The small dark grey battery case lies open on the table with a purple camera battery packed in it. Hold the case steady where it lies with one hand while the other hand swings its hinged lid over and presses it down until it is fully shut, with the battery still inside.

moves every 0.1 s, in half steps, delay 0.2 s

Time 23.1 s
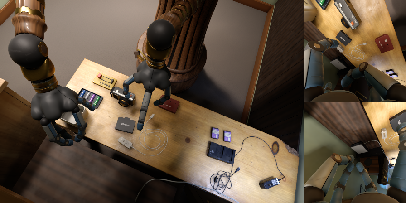C568 R448656280520579442594468489016t500482679i640500660m500518679r482500679e435577423 L509673320492594467522534591085t500466621i579500679m500361661r468500679e564634432

hold
hold
Lt500501498
hold
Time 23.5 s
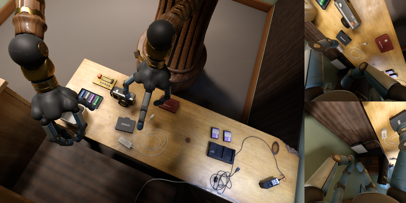C568 R448656280520579442594468489016t500482679i640500660m500518679r482500679e435577423 L509673320492594467522534591086t500466622i579500679m500361661r468500679e564634432

hold
hold
Lt500499502
hold
hold
Lt500500498
hold
Lt500501499
Lt500500501
Lt500500502
hold
hold
Lt500500501
Lt500500499
Lt500500498
hold
Lt500500501
hold
Lt500500502
hold
Lt500500498
hold
Lt500500499
Lt500500501
Lt500500502
hold
hold
Lt500500499
Lt500500498
hold
Lt500500501
hold
hold
hold
Lt500500498
hold
hold
Lt500500501
Lt500500502
hold
hold
Lt500500499
Lt500500498
Lt500500499
Lt500500501
hold
hold
Lt500500498
Lt500501498
hold
Lt500500501
hold
Lt500499502
hold
Lt500500499
Lt500501498
hold
Lt500500501
hold
Lt500499502
hold
Lt500500498
hold
Lt500501499
hold
Lt500500502
hold
hold
hold
Lt500500498
hold
hold
Lt500500501
hold
Lt500500502
hold
Lt500500499
Lt500500498
hold
Lt500500501
Lt500500502
hold
hold
Lt500500498
hold
hold
Lt500500501
Lt500500502
hold
hold
Lt500500499
Lt500500498
hold
Lt500500501
hold
hold
Lt500501498
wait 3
Lt500499502
hold
hold
Lt500500498
hold
Lt500501499
Lt500500501
Lt500500502
hold
hold
Lt500500501
Lt500500499
Lt500500498
hold
Lt500500501
hold
Lt500500502
hold
Lt500500498
hold
Lt500500499
Lt500500501
Lt500500502
hold
hold
Lt500500499
Lt500500498
hold
Lt500500501
hold
hold
Lt500500498
hold
hold
Lt500500501
Lt500500502
done
